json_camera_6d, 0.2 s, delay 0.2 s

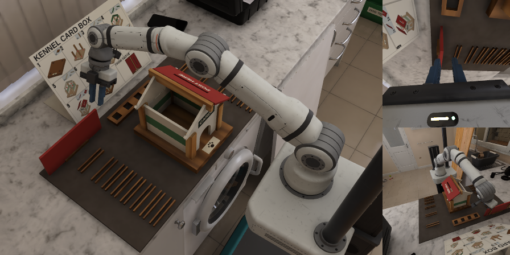R -318 -92 1364, -19 85 50, 90 35 -25, 22. Base. Camera 1213, 0 -59 -81
{"arm": {"position": [-0.318, -0.092, 1.364], "rotation": [0.382, -0.404, 0.831, 0.905, 0.347, -0.248], "gripper": 0.022}, "base": [0.000, 0.000, 0.000]}

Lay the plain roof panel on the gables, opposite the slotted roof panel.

{"arm": {"position": [-0.331, -0.077, 1.377], "rotation": [0.535, -0.326, 0.779, 0.801, 0.488, -0.347], "gripper": 0.022}, "base": [0.000, 0.000, 0.001]}
